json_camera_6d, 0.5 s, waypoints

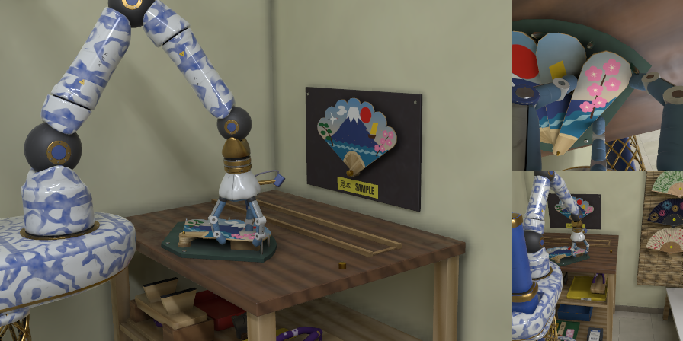R -28 143 1515, 7 97 25, -33 26 -91, 71, tips 0 -36 147, 39 27 146, -40 25 146. Base. Camera 473, -3 -98 -19
{"arm": {"position": [-0.028, 0.143, 1.515], "rotation": [0.943, 0.015, -0.333, -0.326, 0.257, -0.910], "gripper": 0.071, "thumb": [0.000, -0.036, 0.147], "index": [0.039, 0.027, 0.146], "middle": [-0.040, 0.025, 0.146]}, "base": [0.000, 0.000, 0.000]}

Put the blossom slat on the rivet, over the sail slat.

{"arm": {"position": [-0.027, 0.144, 1.515], "rotation": [0.943, 0.016, -0.331, -0.324, 0.256, -0.911], "gripper": 0.076, "thumb": [0.000, -0.039, 0.147], "index": [0.042, 0.028, 0.146], "middle": [-0.043, 0.026, 0.146]}, "base": [0.000, 0.000, 0.000]}
